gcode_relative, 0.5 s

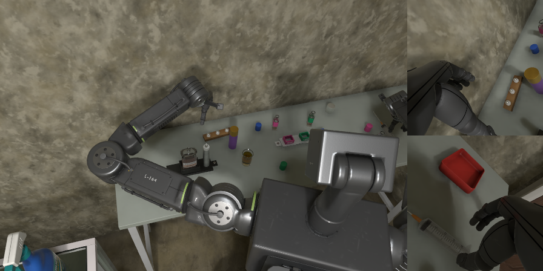R 702 -363 937, -1 0 -100, 43 -90 0, 44, tips 13 11 104, 20 68 106, 5 68 105, -8 34 56, -18 32 50. L 445 349 1111, 0 0 -100, -100 0 0, 81, tips 13 10 103, 18 -89 104, 3 -90 105, -11 -90 102, -24 -88 86. Base. Camera -279 166 1902, 61 16 -78, 25 -97 0

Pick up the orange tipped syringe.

T1 G91 G1 X-0.7 Y1.7 Z-26.7 A-0.3 B-0.5 C-0.5 S24.1
T1 M100 (thumb) -0.1 7.4 0.1
T1 M100 (index) 0.0 -5.1 0.0
T1 M100 (middle) 0.0 -3.9 -0.8
T1 M100 (ring) 0.0 0.0 -2.2
T1 M100 (little) -0.2 1.0 -0.3
